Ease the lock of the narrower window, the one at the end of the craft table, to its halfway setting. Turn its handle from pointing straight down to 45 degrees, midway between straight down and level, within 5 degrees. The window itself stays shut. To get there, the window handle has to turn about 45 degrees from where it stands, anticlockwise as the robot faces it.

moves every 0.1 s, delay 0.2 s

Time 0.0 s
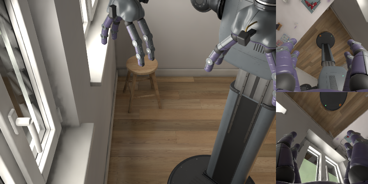C541 R491617442500600500571500429151t522413676i522587676m478587676r478413676e513540545 L564600380500600500429500571151t522588676i522412676m478412676r478588676e669538365

hold
Le500497503
Le501493508
Le502490512
Lt500499500i500501500m500501500r500499500e502490513
L501501499499501502500t500491500i500509500m500509500r500491500
L503503498498503505500t500488500i500512500m500512500r500488500
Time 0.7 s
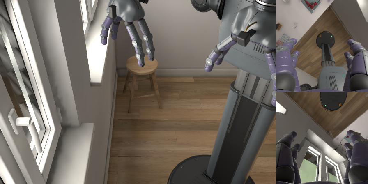C541 R491617442500600500571500429151t522413676i522587676m478587676r478413676e513540545 L564600380500600500429500571151t522587676i522413676m478413676r478587676e670535370

L505506496497506508500t500489500i500511500m500511500r500489500
L506509493495508512500t500492500i500511500m500511500r500489500
L508511492494509514500t500495500i500511500m500511500r500489500
L509514491494510514500t500495500i500511500m500511500r500489500
L508517489494510514500t500494500i500511500m500511500r500489500
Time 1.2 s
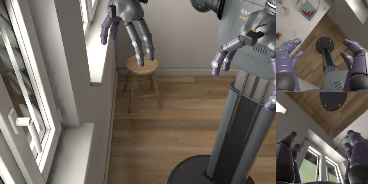C541 R491617442500600500571500429151t522413676i522587676m478587676r478413676e513540545 L565603378485599494437495578125t522573676i522428676m478428676r478572676e679540368

L507520487494510514500t500493500i500511500m500511500r500489500
L506522485495509513500t500492500i500511500m500511500r500489500
L505524484495508513500t500492500i500512500m500512500r500488500
L503523485495507511500t500491500i500512500m500512500r500488500e523561492
L500519489496506508500t500491500i500512500m500512500r500488500e513549495
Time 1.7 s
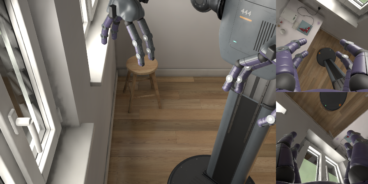C541 R491617442500600500571500429151t522413676i522587676m478587676r478413676e513540545 L568613370458590490455489589098t522562676i522445676m478445676r478555676e698565361

L498515491497505506500t500491500i500512500m500512500r500488500e506546495
L497515492497504506500t500491500i500510500m500510500r500490500e503553496
L496516492497504506500t500489500i500505500m500505500r500495500e498563497
L491520490496505508500t500488500i500504500m500504500r500496500e495568502
L483525487495507510500t500497500e495565508
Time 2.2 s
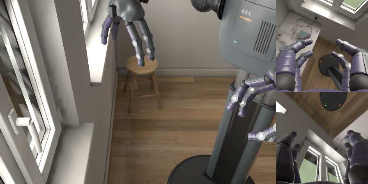C541 R491617442500600500571500429151t522413676i522587676m478587676r478413676e513540545 L567624364442581490468489594065t522546676i522463676m478463676r478537676e705605357

L475529486495508512500t500492498i500515497m500515497r500485497e496547511
L464527489494508513500t500498500i500502500m500502500r500498500e496525505
L456522493494508514500t500490498i500511497m500511497r500489497e489512497
L453515497494509514500t500498501i500493501m500493501r500507501e482519494
L453511499495508513500e473533495
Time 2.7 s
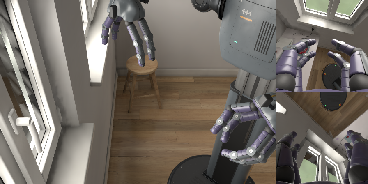C541 R491617442500600500571500429151t522413676i522587676m478587676r478413676e513540545 L550637358424565493485493599047t522536675i522471675m478471675r478529675e701626359

L451508502496507512500
L449506504496506510500t500501500e458535494
L448503505497505508500e452530494
L448501507498503505500
L448500509499501503500
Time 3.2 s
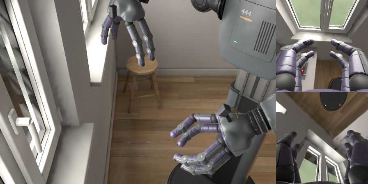C541 R491617441500600500571500429151t522413676i522587676m478587676r478413676e513540545 L522641360413549500499499600052t522535676i522465676m478465676r478535676e679645356

L448498509
L448497509
L449496509
L449496508e445504505
L449495508e446501507
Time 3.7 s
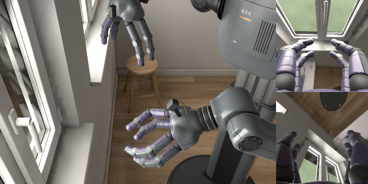C541 R491617442500600500571500429151t522413676i522587676m478587676r478413676e513540545 L493640365412547501501500600052t522536676i522465676m478465676r478535676e647653355

L449495509e449497508
L449496509e451493509
L449496508e453491510
L454497506e458490511
L464499503
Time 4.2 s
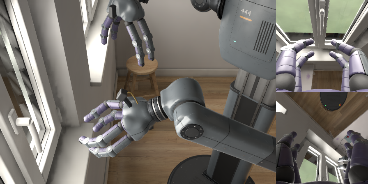C541 R491617442500600500571500429151t522413676i522587676m478587676r478413676e513540545 L464638371412547501501500600052t522536676i522465676m478465676r478535676e619651360

L476500500
L490500498
hold
hold
hold
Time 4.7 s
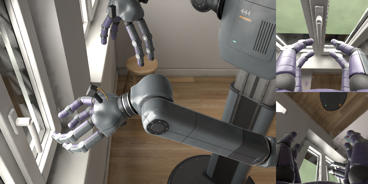C541 R491617442500600500571500429151t522413676i522587676m478587676r478413676e513540545 L453638372412547500500500600052t522536676i522465676m478465676r478535676e609648363

hold
hold
L500500499
hold
hold
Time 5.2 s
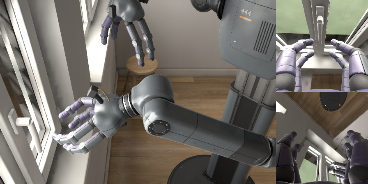C541 R491617442500600500571500429151t522413676i522587676m478587676r478413676e513540545 L453638372412547500500500600052t522536676i522465676m478465676r478535676e609648363

hold
L500500500
Lt500498500i500502500m500502500r500498500
L495502500t500495500i500505500m500505500r500495500
L490505499
L483508498t500495500i500505500m500505500r500495500
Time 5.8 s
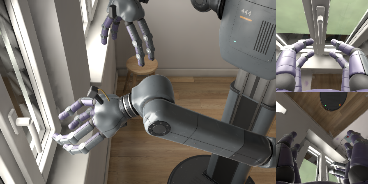C541 R491617442500600500571500429151t522413676i522587676m478587676r478413676e513540545 L453638371412547500500500600050t522535676i522466676m478466676r478534676e608648363

L478510498t500495500i500505500m500505500r500495500
L475511498t500495500i500505500m500505500
L475511498t500495500i500505500m500505500r500496500
L478510498t500495500i500505500m500505500r500496500
L482508498t500495500i500504500m500504500r500496500
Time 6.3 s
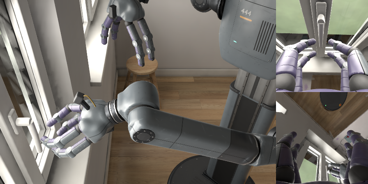C541 R491617442500600500571500429151t522413676i522587676m478587676r478413676e513540545 L441643370412547500500500600034t522526676i522473676m478473676r478527676e600645367

L487505499t500495500i500504500m500504500r500496500
L491505499t500495500i500504500m500505500r500496500
L495502499t500495500i500504500r500496500
L498500499t500495500i500505500m500505500r500496500
Lt500495500i500504500m500505500r500496500
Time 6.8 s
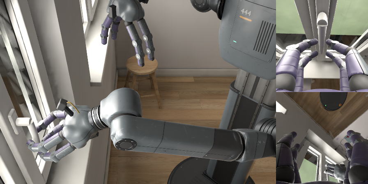C541 R491617442500600500571500429151t522413676i522587676m478587676r478413676e513540545 L433647370412547500500500600020t522519676i522479676m478480676r478521676e594643370

Lt500495500i500505500r500496500
Lt500495500i500505500m500505500r500496500
Lt500501500i500505500m500505500r500496500
Lt500501500i500505500m500505500r500496500
Li500499500m500499500r500495500
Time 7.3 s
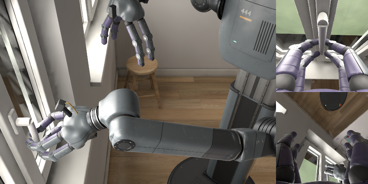C541 R491617442500600500571500429151t522413676i522587676m478587676r478413676e513540545 L433647370412547500500500600008t522513676i522485676m478485676r478516676e594643370

L501500501i500499500m500499500
L500499509506500500500t500496498i500506498m500506498r500496498
L500498518513500500500t500486494i500521491m500520491r500483492e497508509
L500496525516500500500t500479490i500534483m500534483r500473485e496510512
L499494532517501500500t500478488i500540477m500541477r500472483
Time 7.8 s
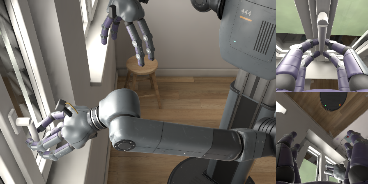C541 R491617441500600500571500429151t522413676i522587676m478587676r478413676e513540545 L433647371412547502499494600008t522512675i522485677m478484677r478510675e594644371

L498491541518502501500r500480488
L498487547518502502500r500491494
L498483545518503502500i500539478m500544477r500491495
L499481539519503503500i500540477
L500480534518502504500
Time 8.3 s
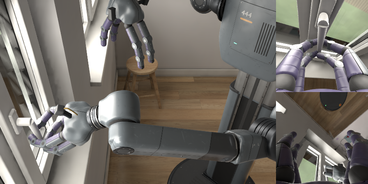C541 R490618440500600500571500429151t522413676i522587676m478587676r478413676e513540545 L433645378413546514497465594003t522505673i522483678m478481677r478492665e592646375

L500479531518502504500
L500477529518502504500
L500475529518501505500
L500475526515501505500
L500477523511501505500
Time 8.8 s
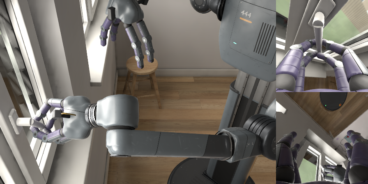C541 R490618440500600501571500429151t522413676i522587676m478587676r478413676e513540545 L433641383413541529496437578002t523504672i522483678m478481677r478492666e591649379

R503498507 L500478522507501505500
hold
hold
hold
L500487514501500505500t500491495i500526488m500528489r500494497
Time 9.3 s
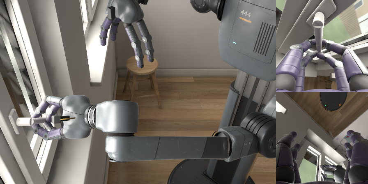C541 R490618440500600500571500429151t522413676i522587676m478587676r478413676e513540545 L433639385413536534497428569002t523504672i522483678m478481677r478492666e590649380

L500493507500500505500t500498500i500505499m500505499r500499500
L500500501t500501500i500499500m500499500r500501500
L500505496t500502500i500498500m500497500r500502500e502507506
L503505494500499502500t500503499i500498499m500497500r500504500e504508504
L509501492t500506500i500495499m500495500r500511503
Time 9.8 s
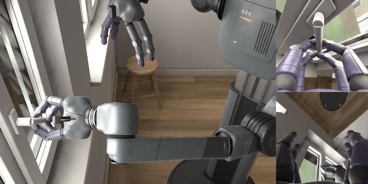C541 R491617442500600500570500429151t522413676i522587676m478587676r478413676e513540546 L433639385413534534499428570006t523506673i522481679m478479678r478493666e590650381

L517495488t499518501i500487498m500489499r500525507
L524492487t499529500i500482498m500483498r500535508
L531489487t499534501i500478499m500477499r500539507
L534486489t500525501i500480499m500479499r500533504
L534486489t500511501m500488500r500522502
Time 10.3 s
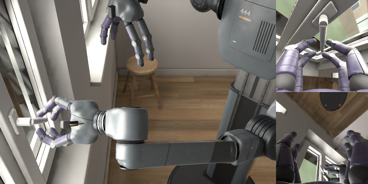C541 R491617441500600500571500429151t522413676i522587676m478587676r478413676e513540545 L441638380412533533499428570047t522533675i522467676m478466676r478521673e598655377

L531487490r500511500e521509491
R499500500 L525491491
L518493492r500502500
L510496496
hold
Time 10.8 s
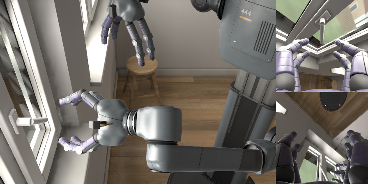C541 R491617442500600500571500429151t522413676i522587676m478587676r478413676e513540545 L457632374412533533499428570080t522550676i522451676m478450676r478548676e608659373

L500499500
hold
hold
hold
L501499500
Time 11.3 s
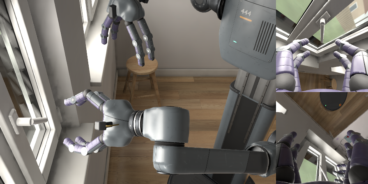C541 R491617442500600500571500429151t522413676i522587676m478587676r478413676e513540545 L459631373412533534500428570080t522550676i522450676m478450676r478549676e609659372

hold
hold
hold
hold
hold
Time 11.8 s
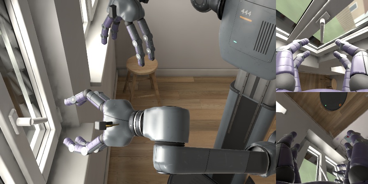C541 R491617442500600500571500429151t522413676i522587676m478587676r478413676e513540545 L460631373412533534500428570080t522550676i522450676m478450676r478549676e609659372

hold
hold
hold
hold
hold
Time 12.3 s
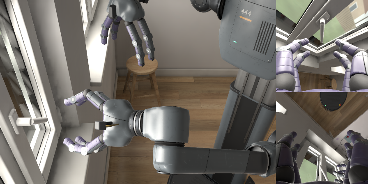C541 R491617442500600500571500429151t522413676i522587676m478587676r478413676e513540545 L460631373412533534500428570080t522550676i522450676m478450676r478549676e609659372

done
